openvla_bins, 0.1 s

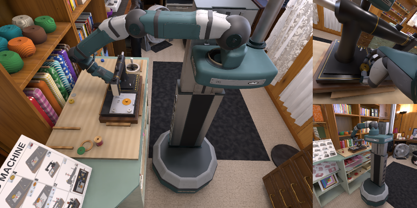R -234 -107 956, 17 48 86, 87 33 -35, 9, tips 12 30 108, 23 64 108, 6 45 69. Base. Camera 1606, 2 -66 -75

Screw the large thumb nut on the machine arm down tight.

128 128 128 128 128 128 0 129 128 128 128 128 128 128 128 128 128 128 128
